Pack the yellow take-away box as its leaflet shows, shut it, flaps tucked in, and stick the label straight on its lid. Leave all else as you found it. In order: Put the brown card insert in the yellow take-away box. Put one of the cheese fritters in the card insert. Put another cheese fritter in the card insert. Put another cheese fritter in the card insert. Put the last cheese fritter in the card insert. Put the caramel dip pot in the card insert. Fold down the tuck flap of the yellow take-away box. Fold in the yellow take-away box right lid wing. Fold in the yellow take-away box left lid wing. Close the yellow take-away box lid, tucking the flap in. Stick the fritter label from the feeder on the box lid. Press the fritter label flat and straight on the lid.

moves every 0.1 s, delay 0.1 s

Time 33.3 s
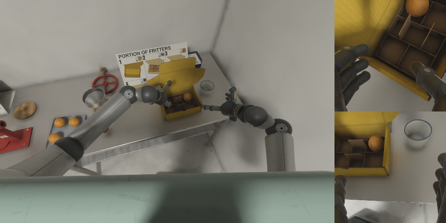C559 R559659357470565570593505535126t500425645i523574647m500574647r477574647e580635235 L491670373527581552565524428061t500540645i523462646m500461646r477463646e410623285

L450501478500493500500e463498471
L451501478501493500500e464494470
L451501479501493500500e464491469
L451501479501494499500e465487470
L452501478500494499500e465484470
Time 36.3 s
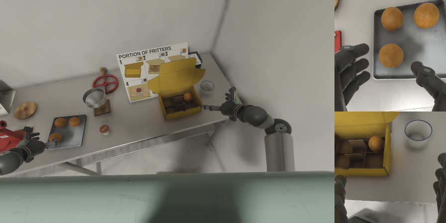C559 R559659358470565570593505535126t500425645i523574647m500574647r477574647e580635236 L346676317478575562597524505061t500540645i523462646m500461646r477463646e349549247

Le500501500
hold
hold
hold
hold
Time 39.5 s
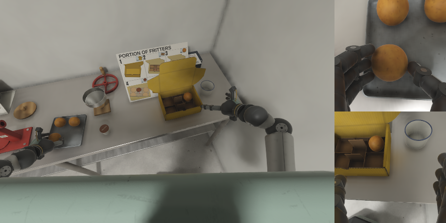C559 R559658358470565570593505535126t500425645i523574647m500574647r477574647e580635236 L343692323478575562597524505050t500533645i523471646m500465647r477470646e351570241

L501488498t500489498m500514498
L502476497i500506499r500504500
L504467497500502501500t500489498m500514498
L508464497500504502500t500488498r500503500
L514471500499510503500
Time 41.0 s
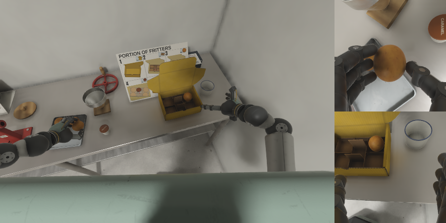C559 R559658358470565570593505535126t500425645i523574647m500574647r477574647e580635236 L385672332502577564569545443046t500531645i523473646m500468647r477473646e349559245

L552495513498515505500t500490498i500503499
L550496513499515505500t500492498
L551496514499515505500t500495499i500501500m500507499
L552495514498514505500t500497500i500499501m500507499r500499500
L553495514498514505500t500498500m500506499e519541521
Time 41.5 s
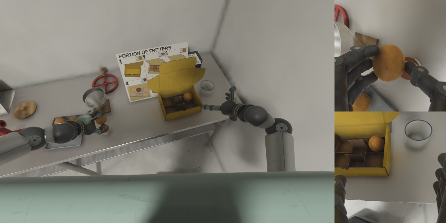C559 R559658358470565570593505535126t500425645i523574647m500574647r477574647e580635236 L413670340513579560544549425044t500529645i523476646m500468647r477476646e354580246

L552496514499514505500t500499500i500499500r500498500e522537527
L551497514499514505500i500499500m500505499
L552497513498514505500m500504499
L551496513498513505500i500499500r500499500
L553496514499514505500i500499500
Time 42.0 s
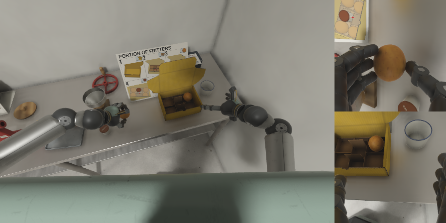C559 R559658358470565570593505535126t500425645i523574647m500574647r477574647e580635236 L442669348520582553518550415045t500531645i523475646m500468647r477474646e367602260

L552497514498514505500t500498499
L551497514498514505500
L552497514499514506500t500498500
L551498514499515506500t500497500m500505500e543505542
L550498514498515505500t500495499i500501500m500506499r500501500
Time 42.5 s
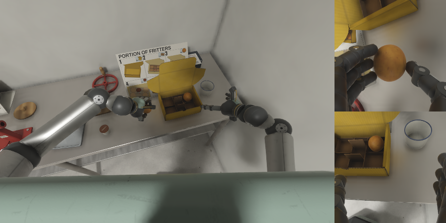C559 R559658357470565570593505535126t500425645i523574647m500574647r477574647e580635236 L471667356525586545489549413046t500531645i523474646m500468647r477473646e389614281

L552498515498515505500t500494499
L553498515498516506500t500495499m500505499
L551498514498517506500t500496499m500504499
L549499513498518506500t500497499i500499500
L550500514498519507500r500499500
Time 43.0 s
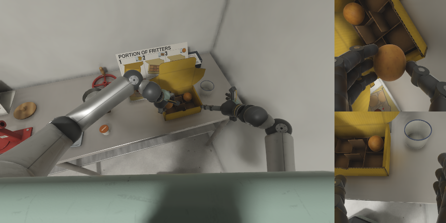C559 R559658357470565570593505535126t500425645i523574647m500574647r477574647e579635235 L499667364527590534458543420045t500531645i523475646m500468647r477474646e415611302

L549501514498520507500t500498500
L548503513498522508500
L541504512499522508500
L531503509499519507500t500496499m500505499
L522502506499515505500r500501500
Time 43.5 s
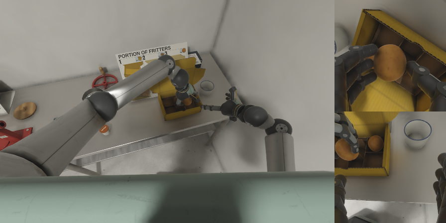C559 R559659357470565570593505535126t500425645i523574647m500574647r477574647e579635235 L526669371524595520424531443046t500532645i523474646m500468647r477473646e446597315

L512501503499509503500
hold
hold
hold
Lt500497500m500504500r500499500
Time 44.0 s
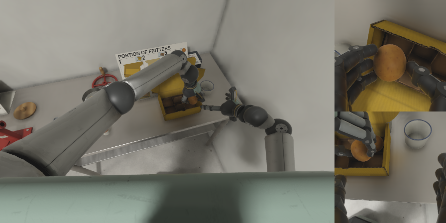C559 R559658357470565570593505535126t500425645i523574647m500574647r477574647e579635235 L532670373522597515415526454045t500531645i523474646m500468647r477474646e458590316

hold
L499499498
L498499498
Lt500498499
hold
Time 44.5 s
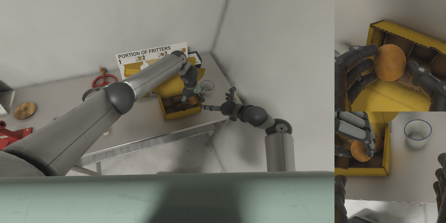C559 R559658357470565570593505535126t500425645i523574647m500574647r477574647e579635235 L532670373522597515415526454046t500531645i523474646m500468647r477473646e458590316

Lm500504499
hold
L498500500t500496499i500501500m500505499r500501500
L498504502501500499500t500494499m500506499
L498510504i500502500r500502500
L497516504
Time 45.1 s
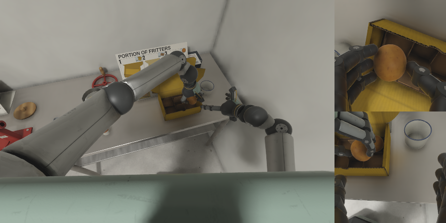C559 R559658357470565570593505535126t500425645i523574647m500574647r477574647e579635235 L532671374522596515415527454046t500531645i523474646m500468647r477474646e458591316

L498520503t500495499
L499523500t500497500i500499500m500505499r500499500
L499523498
L498521498t500498500m500504499
L498515499i500499500r500499500
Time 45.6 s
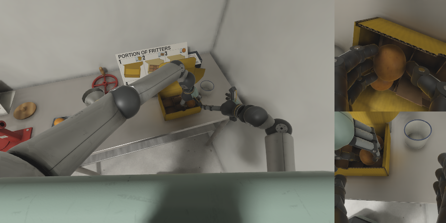C559 R559658357470565570593505535126t500425645i523574647m500574647r477574647e579635235 L531683375522596515415527454045t500531645i523475646m500468647r477474646e463592313

L499510498501500500500
Rt500498499 L500505498501500500500i500499500
L499501498
Lr500499500
hold
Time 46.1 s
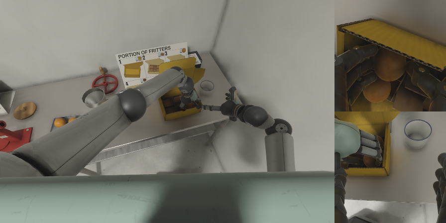C559 R559658357470565570593505535126t500424645i523574647m500574647r477574647e579635235 L531689375523596516415528455046t500531645i523474647m500468647r477474646e467592312

hold
hold
hold
L498498498
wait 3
L498499498t500499500m500502500
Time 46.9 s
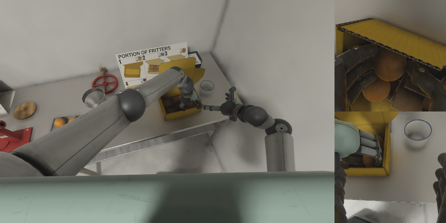C559 R559658357470565570593505535126t500424645i523574647m500574647r477574647e579635235 L531689375523596516415527455046t500531645i523474647m500468647r477473646e467593312

L498500498t500499500m500501500
L499500498t500501500i500499500m500499500r500499500
L499500498
Lt500502500i500498500m500499500r500498500
L498497498t500503500i500496500m500498500r500496500
L498496498t500506500i500492500m500494500r500493500
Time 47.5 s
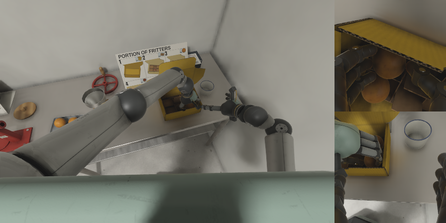C559 R559658357470565570593505535126t500424645i523574647m500574647r477574647e579635235 L531689375523596516415528455049t500533646i523472647m500466647r477471646e467593312

L498492498t500507499i500490500m500492499r500491500
L499474498m500495499
L498457497500499499500i500493500m500499500
L490455494500495498500i500497500m500502500e465499511
L480464490501490496500i500499500e457508506
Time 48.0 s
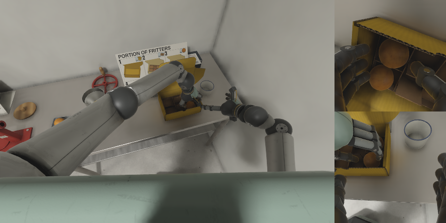C559 R559658357470565570593505535126t500424645i523574647m500574647r477574647e579635235 L531679375523596516416528454062t500539645i523462647m500460646r477463646e459593314

L470477485501484494500
L461488481501479492500i500501500
L455495480502477492500
L451496479502477492500
L450497480501478491500
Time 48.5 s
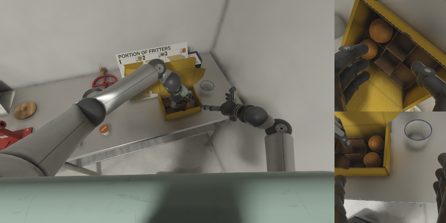C559 R559659357470565570593505535126t500424645i523574647m500574647r477574647e579635235 L514668368527592527438538432061t500540645i523462647m500462646r477462646e430605310

L450499481501480492500
L448500481502480492500
L446499482502480492500e448507463
L446500483501481493500
L447500484501482493500
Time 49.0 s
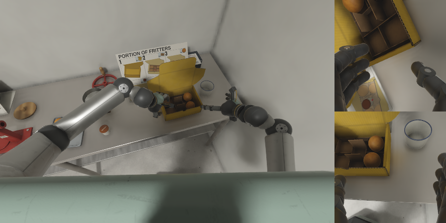C559 R559658357470565570593505535126t500424645i523574647m500574647r477574647e579635235 L484667358528586542479548415061t500540645i523462647m500462646r477462646e395614287

L448501484502483493500
L447501484502483494500
L447501485502482494500
L449501486502483493500e463478462
L449502487502483493500e465473464
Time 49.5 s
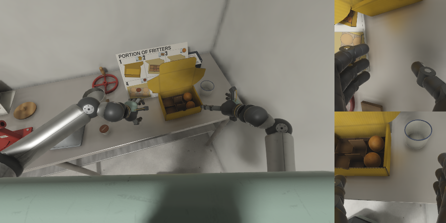C559 R559658357470565570593505535126t500424645i523574647m500574647r477574647e580635236 L458667351523583552511550414061t500540645i523462647m500462646r477462646e377610269

L449502488502483494500
L449502488502483494500
L449502488502483493500
L448502488502483493500
L449503489502483493500
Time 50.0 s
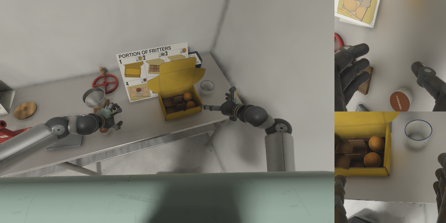C559 R559658358470565570593505535126t500424645i523574647m500574647r477574647e580635236 L426669345514578561548548427061t500540645i523462647m500462646r477462646e358589248

L448504491502482493500
L448503492502481493500
L448504492502480493500
L449504493502480493500
L449505494502479492500
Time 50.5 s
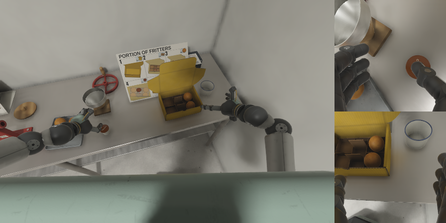C559 R559658358470565570593505535126t500424645i523574647m500574647r477574647e580635236 L399671341503576565574542447061t500540645i523462647m500462646r477462646e352576244

L451505495502478492500
L453506498502477492500
L455506500502476492500
L464505501502479492500
L473504501502483494500
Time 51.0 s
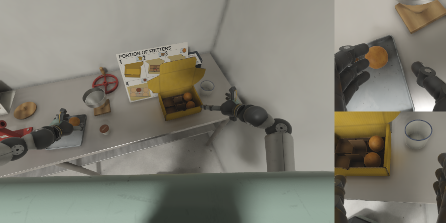C559 R559658358470565570593505535126t500424645i523574647m500574647r477574647e580635236 L371675340487574566594530485061t500540645i523462647m500462646r477462646e351568243

L485502500501490497500
L496499499
hold
hold
hold
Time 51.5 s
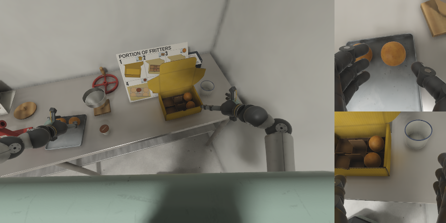C559 R559658358470565570593505535126t500424645i523574647m500574647r477574647e580635236 L363676340481574564597524501061t500540645i523462647m500462646r477462646e351569243

hold
L502499500
L503499500
L503499500
hold
hold
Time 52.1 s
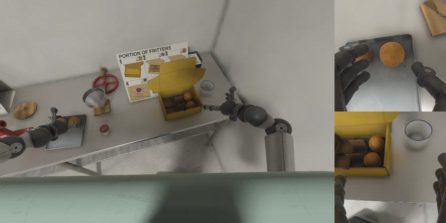C559 R559658358470565570593505535126t500424645i523574647m500574647r477574647e580635236 L364676341481574564597524501061t500540645i523462647m500462646r477462646e351570243

hold
L500506501t500502500i500498500m500498500r500498500
L499513504e504517500
L498519506
L497521508
L497522508
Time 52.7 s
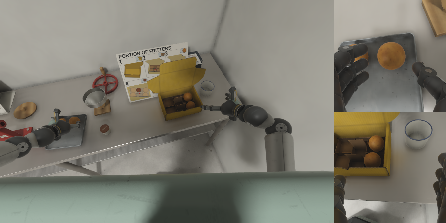C559 R559658358470565570593505535126t500424645i523574647m500574647r477574647e580635236 L363685344481574564597524501064t500542645i523460647m500460646r477461646e354580243

L497518510500499500500
L498515508
L499510506
L500504503
hold
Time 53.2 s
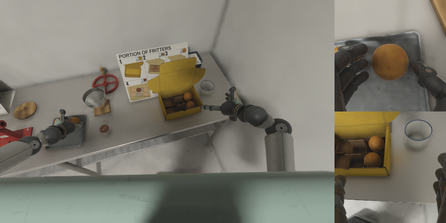C559 R559658358470565570593505535126t500424645i523574647m500574647r477574647e580635236 L362692348481574564597524501064t500542645i523460647m500460646r477461646e358590244

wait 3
Lt500496500i500503500m500503500r500503500
Lt500493500i500507500m500507500r500507500
Lt500490500i500510500m500510500r500510500
Lt500498500i500501500m500501500r500501500
Lt500494500i500502500m500502500r500502500
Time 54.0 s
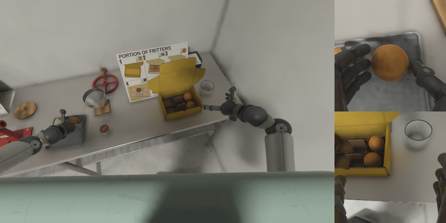C559 R559658358470565570593505535126t500424645i523574647m500574647r477574647e580635236 L362692348481574564597524501052t500536645i523467647m500466647r477467646e358589244

Lt500490498i500503499m500505499r500503499
Lt500487497i500506499m500507499r500506499
Lt500489498m500508499
L501493499t500489498i500506500m500512499r500505500
L501482498m500514498r500505500
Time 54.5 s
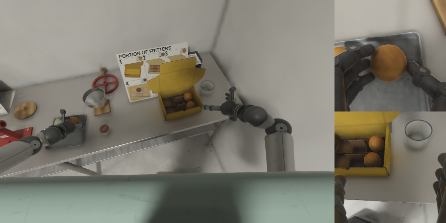C559 R559658358470565570593505535126t500424645i523574647m500574647r477574647e580635236 L362692348481574564597524501049t500531644i523471646m500464647r477471646e358590244

L503471496500501500500t500489498i500505499m500515497r500505499
L507462494499502500500i500504499m500515497r500505499
L515463493498505501500t500488497
L526471493497509501500t500489498r500503500
L537478493495513501500t500490498i500501500m500512498r500502500
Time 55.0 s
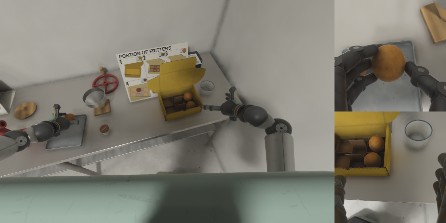C559 R559658358470565570593505535126t500424645i523574647m500574647r477574647e580635236 L365677346483575564597525497045t500529644i523475645m500467647r477475645e352575244

L545484494493516502500t500493499m500509499r500500501
L549488497493517502500t500496499i500499500m500508499r500499500
L551489500494517502500t500498500i500498501m500507500r500498501
L552490503494516502500t500499500m500506499
L553491506494516502500t500500501i500498500r500498500e510532515
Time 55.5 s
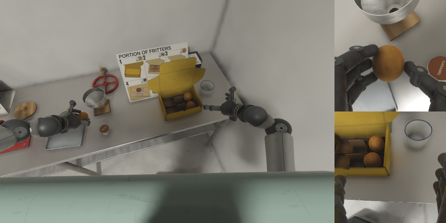C559 R559658358470565570593505535126t500424645i523574647m500574647r477574647e580635236 L392668344499582557590526464044t500529645i523474646m500467647r477475646e353576247

L553492508494515502500i500498500m500505499r500498500e513535521
L553492509494515502500t500500499
L552493510494514501500t500499499
L552495511494514501500m500503499r500499500
L553495512494514502500t500496499m500505499r500501500
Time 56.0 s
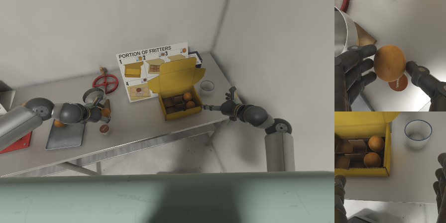C559 R559658358470565570593505535126t500424645i523574647m500574647r477574647e580635236 L418665348510587548577524440045t500532645i523472646m500468647r477473646e360591257

L553496513494514502500t500492499i500502500m500506499r500502500
L552496514494514502500t500488497i500504499m500508498r500504499
L552497514494514502500e536507551
L551498514494514502500t500491498i500503500m500508499e532492553
L551499514494514502500t500496499i500500501m500508499r500500501e531483553
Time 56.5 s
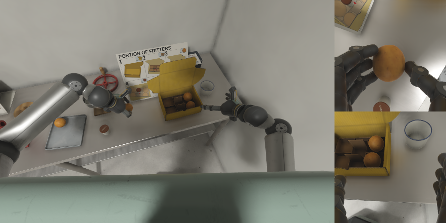C559 R559658357470565570593505535126t500424645i523574647m500574647r477574647e580635235 L447664355518592534556519420044t500529644i523475645m500467647r477475646e379604282

L551500514494515501500t500498500i500499501m500507499r500499501e534479551
L552500515494516501500t500499500i500498500e538475550
L551502514494516502500t500499500i500498500m500506499r500498500e544476545
L549503513493517502500t500499500i500498500e550477540
L550505512493518502500t500499500e558481534
